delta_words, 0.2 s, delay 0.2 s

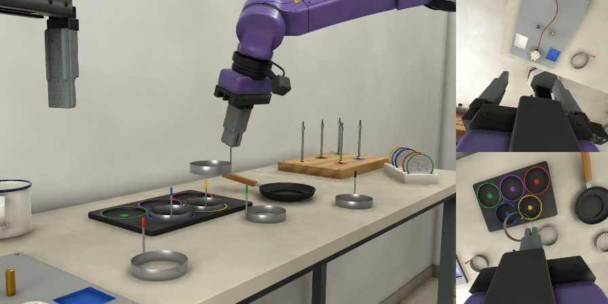R 7 103 925, -24 94 23, 70 0 71, 2. L -187 16 458, 0 100 0, 50 0 87, 94. Camera 250, 0 14 99, 100 -1 0

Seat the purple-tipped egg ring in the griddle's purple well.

R left 80 down 12 away 60 tipaway 1 cw 1 close 2 L right 0 tipaway 0
